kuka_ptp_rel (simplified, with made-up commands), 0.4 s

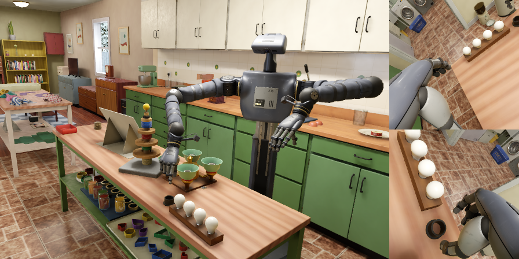R joints 73 53 -95 82 -119 38 -145, 635 -311 120, -1 0 -100, 99 15 -1, 37, tips 15 11 124, 15 82 125, 7 44 74, -10 40 66, -21 39 60. L joints 107 47 -107 104 83 -49 28, 574 142 317, 0 0 -100, -83 56 0, 96, tips 15 22 117, 21 -116 118, 4 -117 119, -12 -117 116, -28 -112 97. Torso joints 746. Base. Camera 1722 190 663, -91 -34 -26, -36 93 3

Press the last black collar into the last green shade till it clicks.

R: PTP_REL {A1 -5.46, A2 -6.06, A3 0.98, A4 -8.87, A5 -8.84, A6 -0.91, A7 12.31}
L: PTP_REL {A1 -0.03, A2 -0.01, A3 0.00, A4 -0.05, A5 0.02, A6 0.02, A7 -0.04}
